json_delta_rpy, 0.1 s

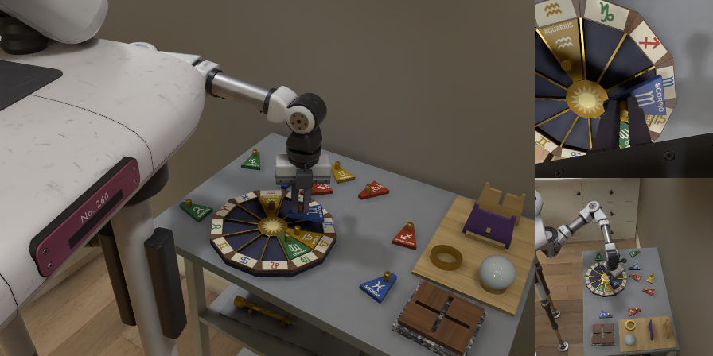R 558 -240 950, 0 0 -100, 36 -93 0, 11. Base. Camera -270 -455 1609, 78 27 -57, 34 -94 1

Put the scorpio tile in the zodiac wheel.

{"arm": {"position": {"x": 0.0, "y": 0.2, "z": -6.0}, "grip": 0.00}}
